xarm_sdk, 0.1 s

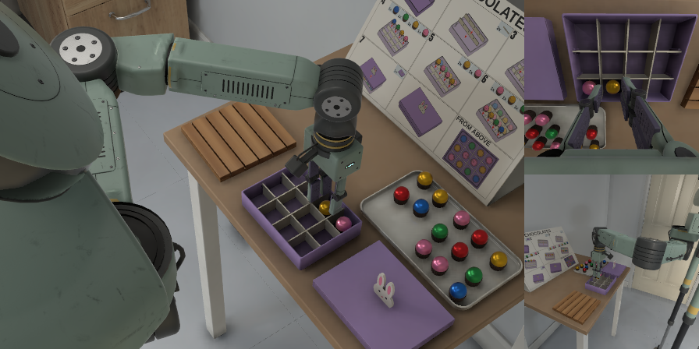R 636 116 58, 0 0 -100, -1 100 0, 31. Base. Camera 99 -472 1054, 36 53 -76, 82 -57 0
arm.set_servo_cartesian([636.5, 115.9, 57.6, 180.0, 0.0, -179.5])
arm.set_gripper_position(216)
base.move(0.0, 0.0, 0.0)

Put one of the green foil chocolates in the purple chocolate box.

arm.set_servo_cartesian([653.3, 96.0, 75.7, 180.0, -0.1, -182.3])
arm.set_gripper_position(227)
base.move(-0.2, 0.1, 0.0)
